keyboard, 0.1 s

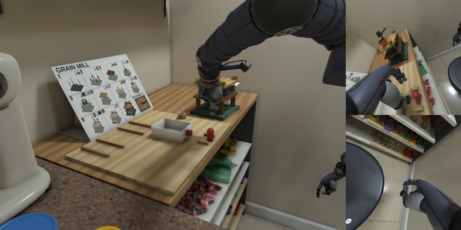R 780 821 1004, 24 93 -28, -60 37 71, 0, tips 32 78 95, 29 110 121, 5 40 64, -10 37 59, -22 37 54. L 134 284 799, -1 100 1, -22 1 -98, 37, tips 15 -21 124, 23 -73 125, 7 -73 125, -10 -40 66, -22 -39 60. Camera 1308, 0 35 94, 100 1 0

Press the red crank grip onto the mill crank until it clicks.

L> a1 f10 s1
